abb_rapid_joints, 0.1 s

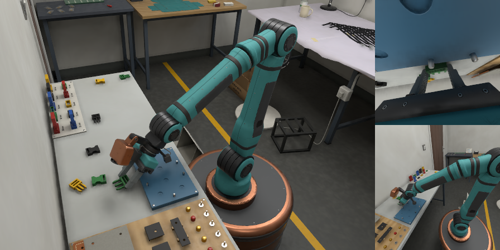R joints 10 -15 131 -11 21 14, 606 -110 869, 67 -18 -72, 26 96 0, 46. Base. Camera 1007 482 1632, -61 -51 -60, -66 75 4
MoveAbsJ [9.9,-15.4,130.7,-10.5,21.2,13.6], vmax, fine, tool0;
g_MoveTo 46.5;
Set_base [0.0,0.0,0.0];

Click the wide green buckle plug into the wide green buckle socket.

MoveAbsJ [10.3,-14.8,125.6,-17.1,31.6,25.6], vmax, fine, tool0;
g_MoveTo 36.5;
